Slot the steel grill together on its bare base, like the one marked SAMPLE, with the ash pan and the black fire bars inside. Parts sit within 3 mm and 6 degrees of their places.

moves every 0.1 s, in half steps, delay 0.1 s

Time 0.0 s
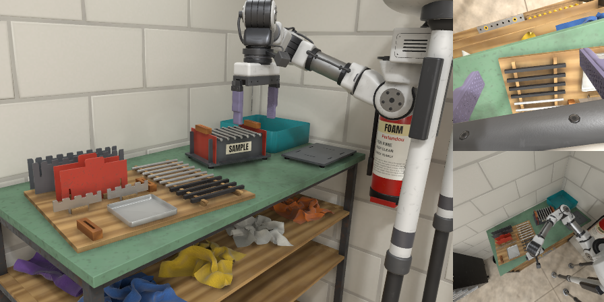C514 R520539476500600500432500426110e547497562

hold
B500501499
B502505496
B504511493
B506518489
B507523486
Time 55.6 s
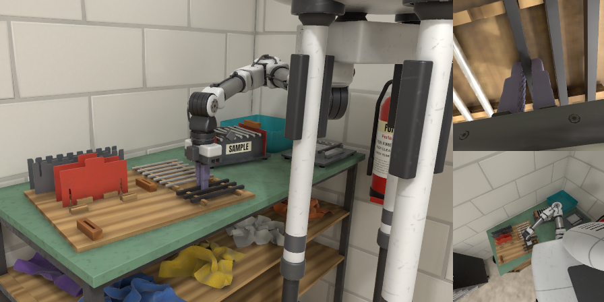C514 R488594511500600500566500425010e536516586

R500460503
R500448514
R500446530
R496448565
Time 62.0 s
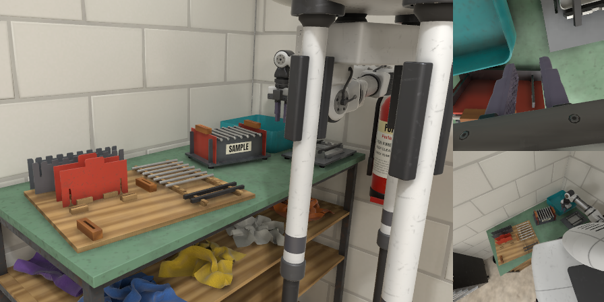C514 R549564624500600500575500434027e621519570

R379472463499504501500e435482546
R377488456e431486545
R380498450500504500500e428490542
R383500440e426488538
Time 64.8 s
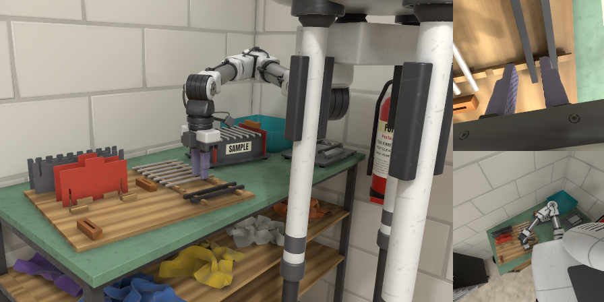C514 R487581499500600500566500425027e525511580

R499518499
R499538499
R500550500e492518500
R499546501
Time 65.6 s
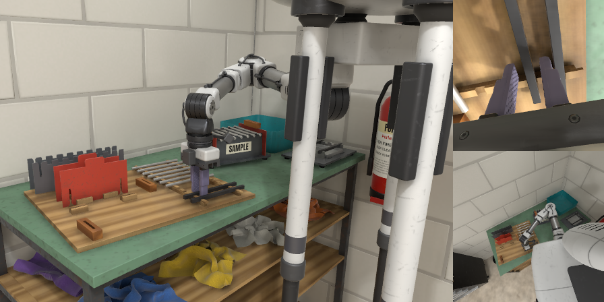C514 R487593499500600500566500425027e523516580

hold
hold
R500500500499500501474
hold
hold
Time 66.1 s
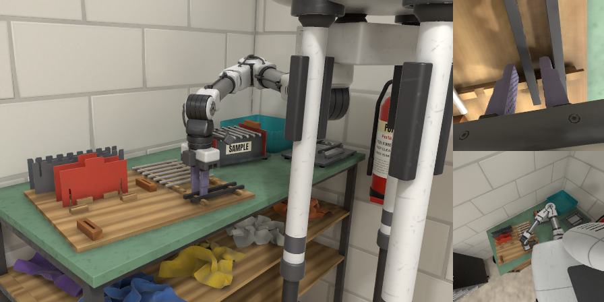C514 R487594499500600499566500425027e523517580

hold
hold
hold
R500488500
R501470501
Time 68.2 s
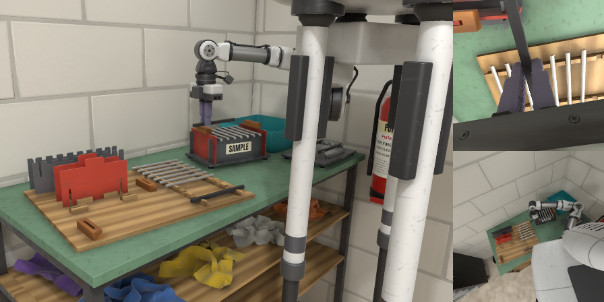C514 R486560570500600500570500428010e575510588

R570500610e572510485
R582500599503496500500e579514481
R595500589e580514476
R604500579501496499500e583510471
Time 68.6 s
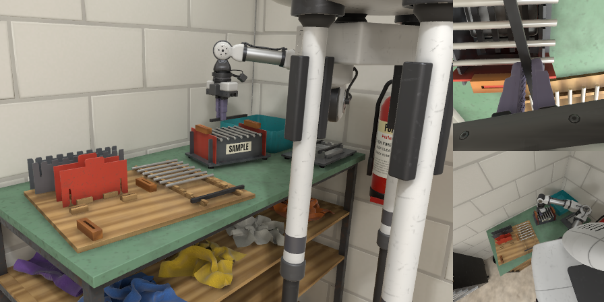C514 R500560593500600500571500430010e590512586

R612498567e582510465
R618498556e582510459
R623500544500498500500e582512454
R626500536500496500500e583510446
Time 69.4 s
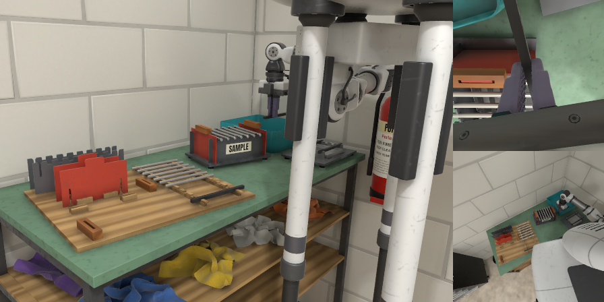C514 R551561615499600500574501433010e628519564

R613562499499498499500e560538433
R612564495e557538430
R612564492501498499500e551538428
R609558492501498499500e543534428
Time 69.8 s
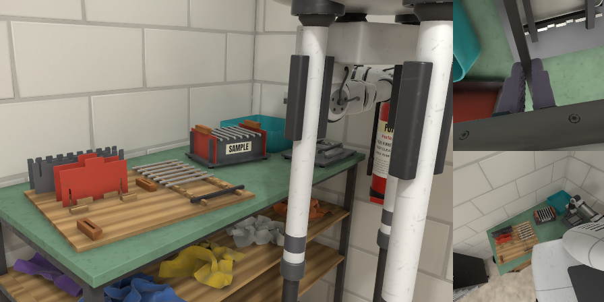C514 R572571615500600500575500434010e637525553

R586558493e531532444
R552552497e516524468
R521540498
R506518500
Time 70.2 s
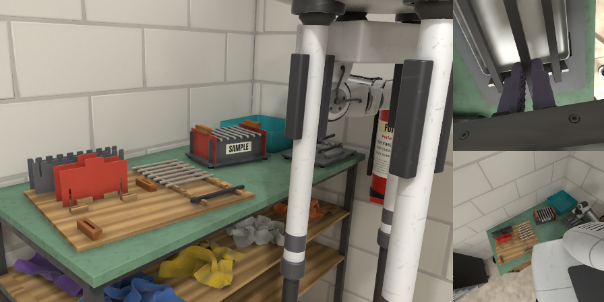C514 R589583614500600500576500435010e644532542

hold
hold
hold
R500506500
R500512500
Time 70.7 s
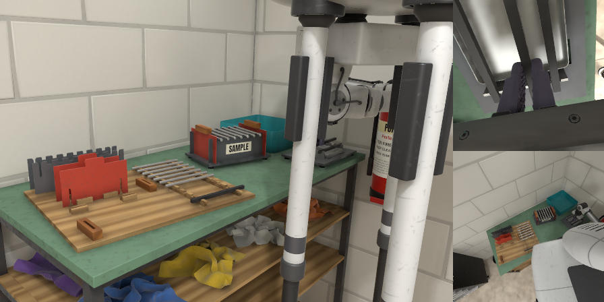C514 R590586614500600500576500435010e644533541

R500516500
R500514500
R500514500
R500512500
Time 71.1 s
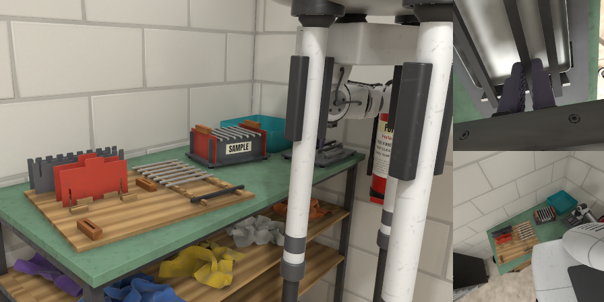C514 R590589614500600500576500435010e644535541

R500508500
hold
hold
R500502500501498499510
R500502500501498499506
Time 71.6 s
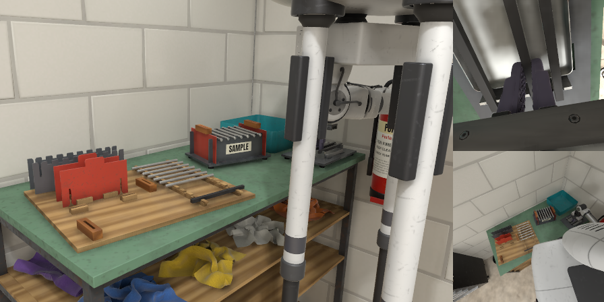C514 R590590614500600500576500435010e644536541

hold
R500502500500500500500
hold
hold
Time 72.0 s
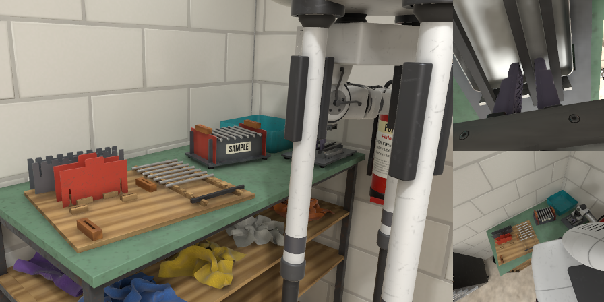C514 R590590614500600500576500435016e644536541

R500486500
R500464500
R487442502500500500511
R466432501e489462523
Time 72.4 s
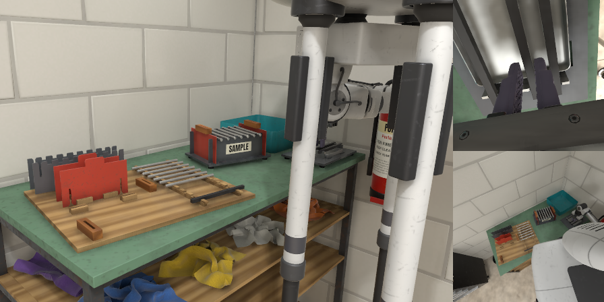C514 R589584614500600500576500435016e644533542

R435434502500502500500e480458542
R405438504e465460561
R386442505500502500500e453466574
R381438504e446462575
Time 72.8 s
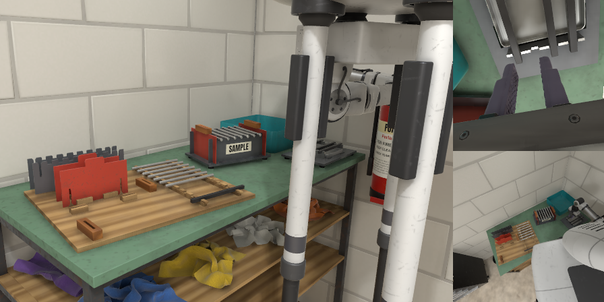C514 R575572614500600500576500435027e640527549

R381444498500502500500e441466571
R378450493500502500500e433468571
R372466487500502500500e426472570
R371482480499502501500e426480565
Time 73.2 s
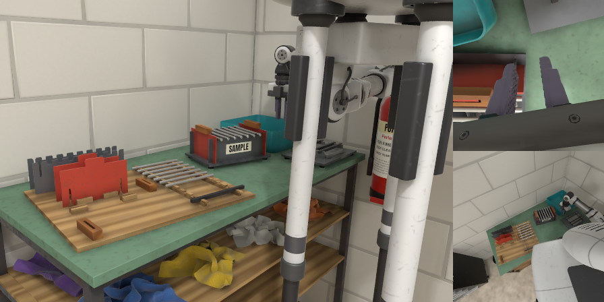C514 R547561613501600501575500433027e624518567

R372496473499504501500e421484560
R372502467e417486556
R373502457501502501500e413488552
R378500446501502501500e414490545
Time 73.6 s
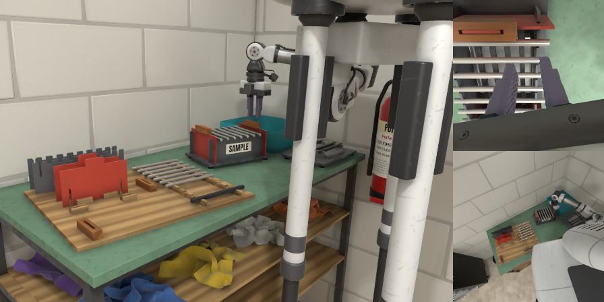C514 R524560607500600500573500432027e611515577

R385500433500504500500e414490540
R393500421e415486532
R404500410499504501500e419486525
R415500398e424486519
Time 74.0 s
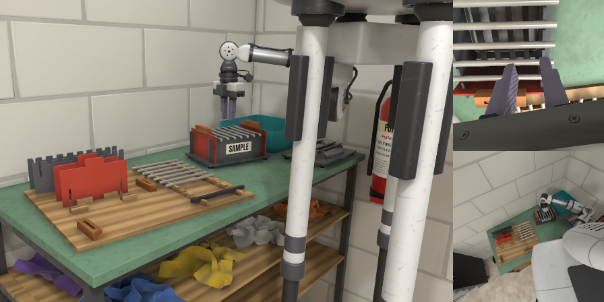C514 R501560592501600500572500430027e593513585

R429500389499504501500e428486515
R441504382
R456514377500504500500
R469528375e438496508
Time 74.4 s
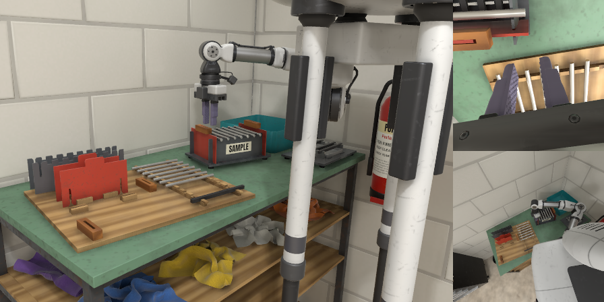C514 R487561566500600500570500428027e574510588

R480538375e438498505
R490540373499502501500e435502502
R497540371499504501500e429502499
R503536371e423498497
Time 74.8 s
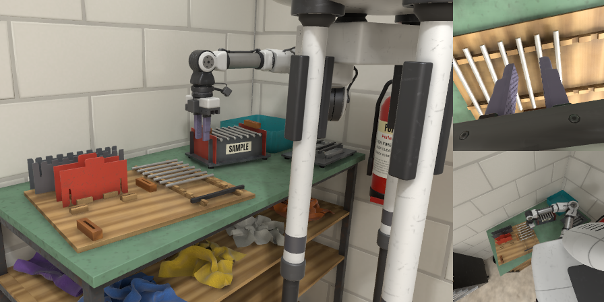C514 R484568543500600500569500427027e564509589

R509534371e415496491
R514534374500502500500e406496486
R520534373e396498479
R523532373497504500500e390498468
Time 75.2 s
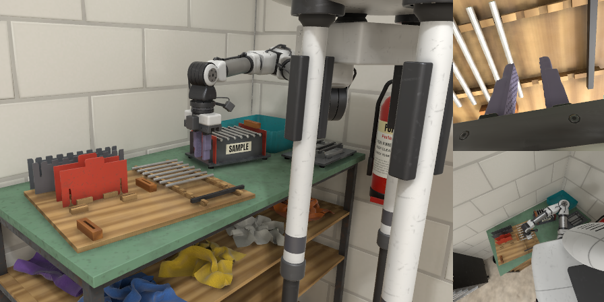C514 R487575517500600501567501426027e547508587

R525528383
R521522405
R514514436
R506508470
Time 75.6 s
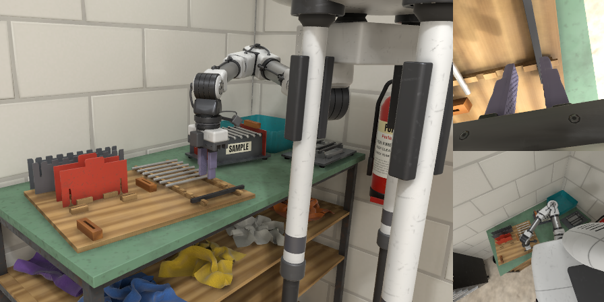C514 R492581495500600500566500425027e525508580

R501502493500500500500
hold
hold
R499518501
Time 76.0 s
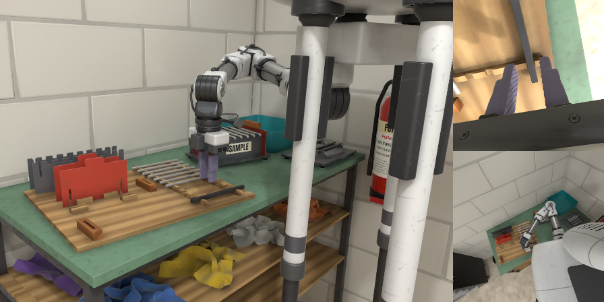C514 R492581493500600500566500425027e521508578

R499538501
R500550500
R499548499e487518496
R500540500
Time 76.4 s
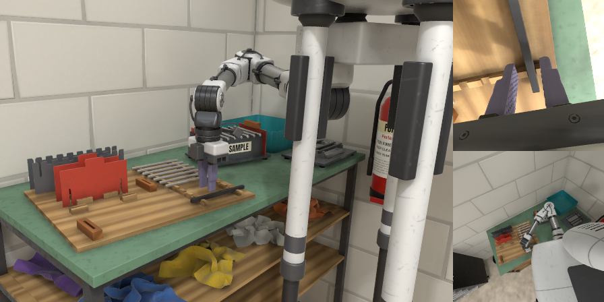C514 R492589493500600500566500425027e520512578

R499528501
R500514500
hold
hold
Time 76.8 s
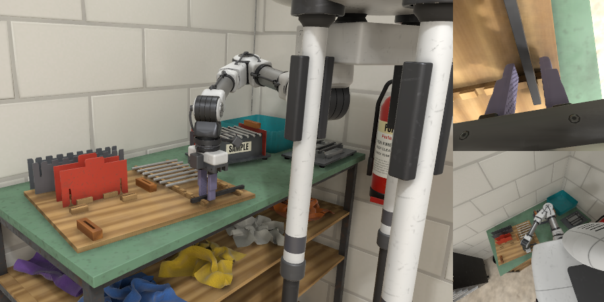C514 R492594493500600500566500425027e518514578

R500500500500500500474
hold
hold
hold
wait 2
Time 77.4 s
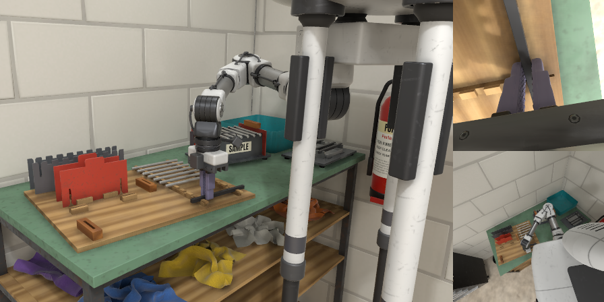C514 R492594493500600500566500425010e518514578

R500496500
R500480500
R500462503
R498450514
R493448531
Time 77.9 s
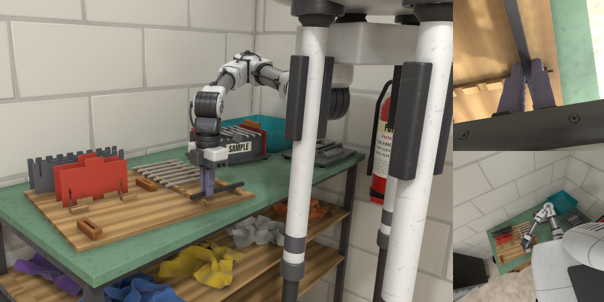C514 R492590493500600500566500425010e519513578

R484454567e574478529
R478460597e599482535
R475460617500498500500e612492536
R478458622e608496528
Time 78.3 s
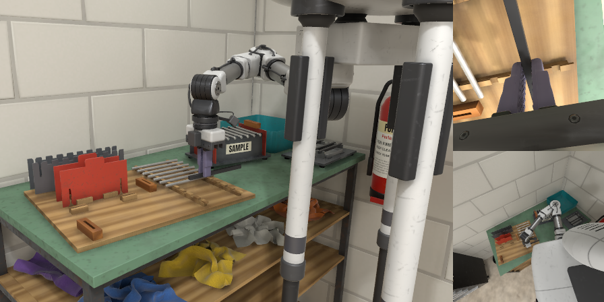C514 R488580508500600499567500425010e539508585

R481456622e598496518
R485454621501498499500e588492511
R491450621e579494506
R498448619503496500500e575492502
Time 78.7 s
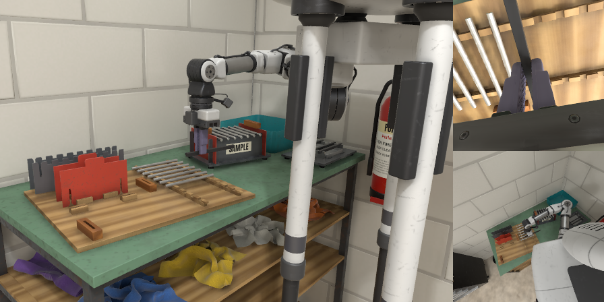C514 R484572530500600499568499426010e554508588

R504448619e569494499
R511454620500498500500e564496497
R519468622500498500500e564506497
R531484625501496499500e565510495
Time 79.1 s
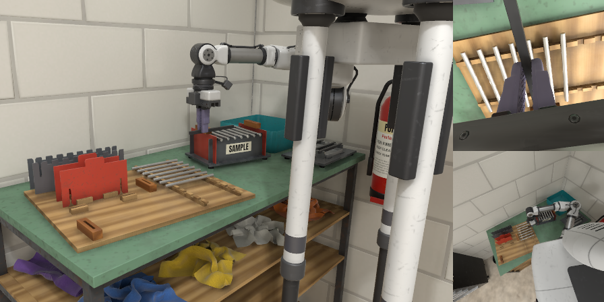C514 R485561558500600499569500428010e572508588

R542494622e566516494
R553500619501496499500e566516491
R566500611e573514486
R578500604501496501500e576512481
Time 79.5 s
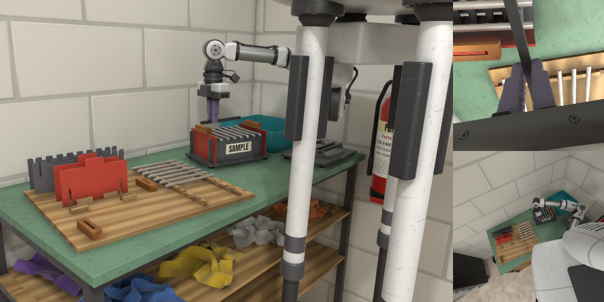C514 R492559579500600499571500429010e582510587

R589500595e581512475
R599500585501498499500e578512472
R607500573501498499500e578510466
R612498562501496499500e581512461
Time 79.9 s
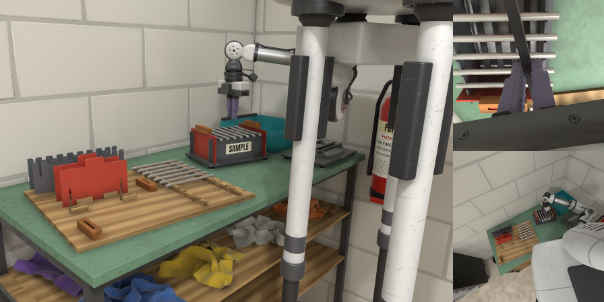C514 R510560600499600500572500431010e599513583

R619498551e581512455
R623498544500498500500e580512449
R626504536500498500500e575510447
R624510529501496499500e573516443
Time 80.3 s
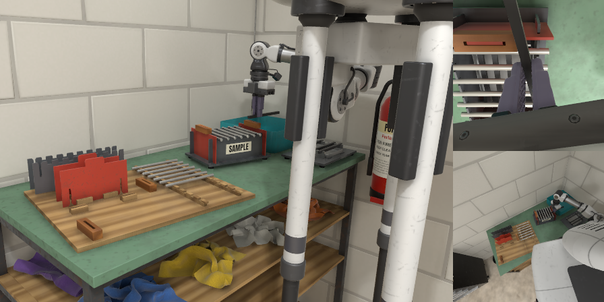C514 R537560612499600500574501433010e619517571

R620532522e568528443
R614554516e562536443
R612566512499498499500e555536442
R612564506e552536439
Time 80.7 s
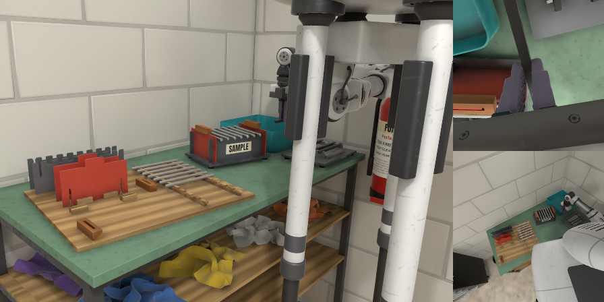C514 R561567617499600500575501434010e633523559

R609560504e548536440
R601556504501498499500
R569558502
R534548502
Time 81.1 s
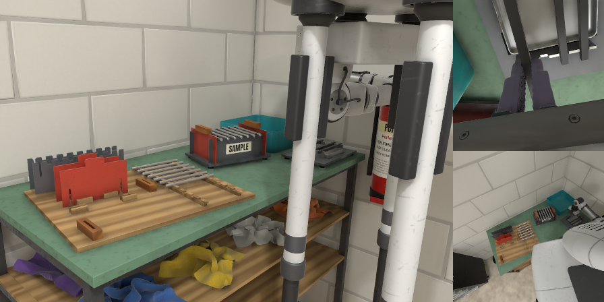C514 R580579618500600500576500435010e639529550

R508528500
R503508500
hold
hold
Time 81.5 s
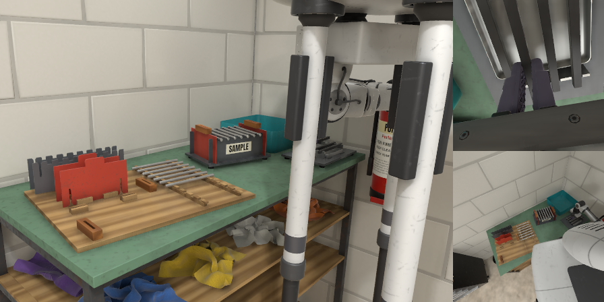C514 R585585618500600500576500435010e641533547

R499506501
R499512501
R500516500e500500500
R500514500
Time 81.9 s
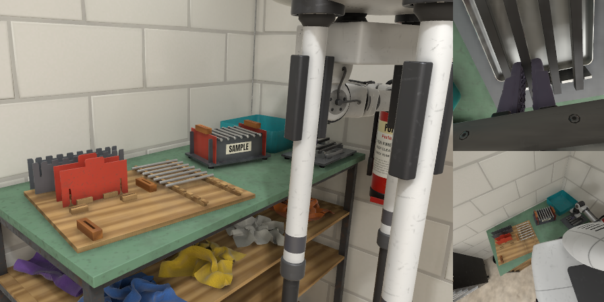C514 R584587618500600500576500435010e641533547

R500514500
R500512500
R500508500
hold
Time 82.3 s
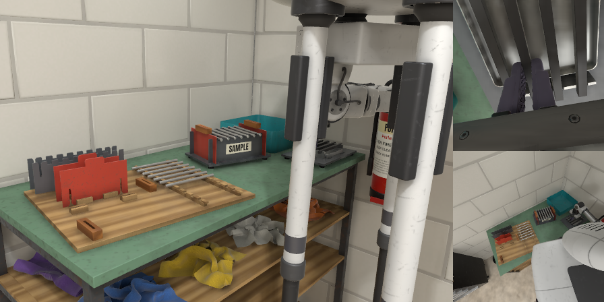C514 R584590618500600500576500435010e641534547

hold
R500502500500500500510
R500502500500500500506
hold
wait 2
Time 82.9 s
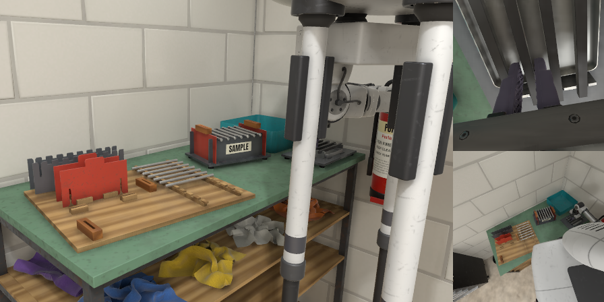C514 R584590618500600500576500435016e641534547

hold
R499486499
R499464499
R488446492500500500511
R468442481
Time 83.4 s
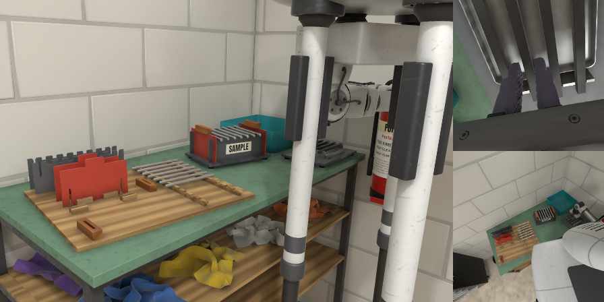C514 R584587618500600500576500435016e641533547

R439448465500502500500e493472513
R412456450e488474524
R396460441500502500500e480476533
R392460437500502500500e473476540
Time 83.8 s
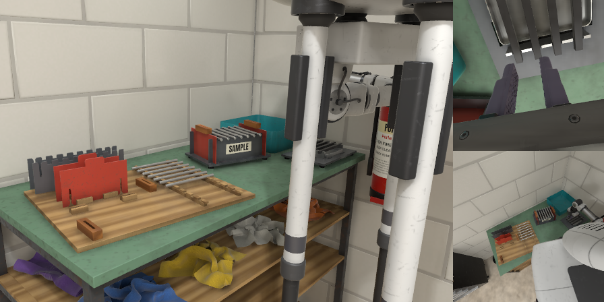C514 R573576612500600500575500434027e639528550

R392458440e463472548
R391458438499502501500e456468552
R392456440499504501500e451468555
R393456438e444464557
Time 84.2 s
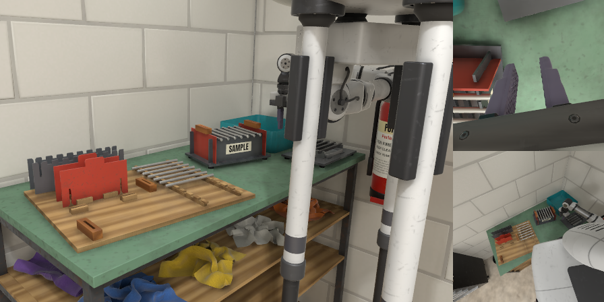C514 R549567597500600501574500433027e630520562

R392464437499502501500e433466560
R389478437499502501500e420466562
R388490436
R388496436500502500500
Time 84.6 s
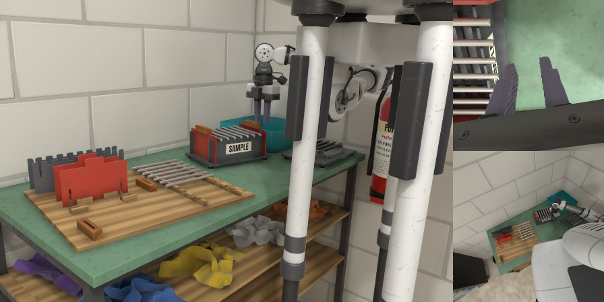C514 R527560584500600500573500432027e614513574

R386498434500504500500e394476557
R386500434e386470549
R386502434499502501500e381476542
R388500436499502501500e375480534
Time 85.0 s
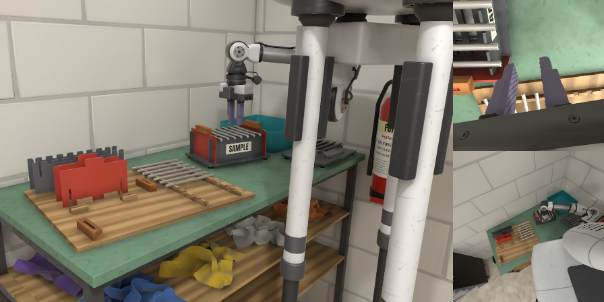C514 R507560572500600500572500430027e596509583

R388502436e372484525
R386502434500502500500e367484516
R386502434e366488506
R388502436500504503500e368490494
